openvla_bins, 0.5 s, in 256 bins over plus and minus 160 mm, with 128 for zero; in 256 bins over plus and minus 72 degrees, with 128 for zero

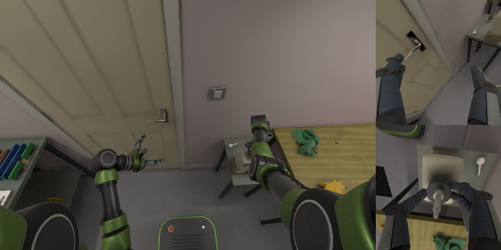R 407 176 975, 3 63 78, -25 -75 62, 40, tips 0 -29 145, 12 28 146, -12 29 146. L -176 118 767, 38 -30 87, 64 77 -2, 126, tips 0 75 145, 12 -74 147, -12 -74 147. Base. Camera 1138, 0 -57 -82

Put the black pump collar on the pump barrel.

128 128 128 129 109 101 110 128 120 129 128 137 129 128 137 129 129 128 128 128 128 128 255 128 128 128 128 128 128 128 128 128 128 128 128
